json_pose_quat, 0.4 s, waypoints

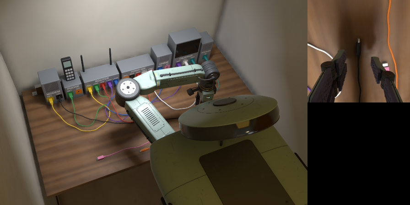R 548 -253 866, -1 -3 -100, -98 19 0, 44. Base. Camera -213 396 2123, 54 -28 -79, -39 -92 6
{"arm": {"position": [0.548, -0.253, 0.866], "rotation": [0.013, 0.637, -0.770, 0.010], "gripper": 0.044}, "base": [0.000, 0.000, 0.000]}

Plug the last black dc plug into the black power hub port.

{"arm": {"position": [0.549, -0.253, 0.817], "rotation": [0.014, 0.635, -0.773, 0.010], "gripper": 0.019}}
